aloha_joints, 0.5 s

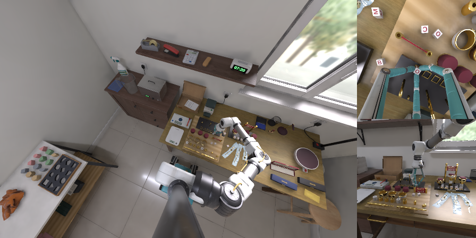R joints 58 37 -83 69 -108 67 123, 559 -183 45, 1 5 -100, -2 100 5, 15, tips 0 -11 199, 13 8 199, -13 8 200. Torso joints 503. Base. Camera 34 15 1256, 39 17 -91, 38 -92 -1
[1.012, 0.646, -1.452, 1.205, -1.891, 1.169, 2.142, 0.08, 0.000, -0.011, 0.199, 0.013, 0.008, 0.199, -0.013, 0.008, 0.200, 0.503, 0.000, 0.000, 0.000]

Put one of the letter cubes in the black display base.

[1.012, 0.646, -1.453, 1.206, -1.890, 1.169, 2.142, 0.11, 0.000, -0.013, 0.199, 0.016, 0.010, 0.199, -0.015, 0.009, 0.200, 0.503, 0.000, 0.000, 0.000]
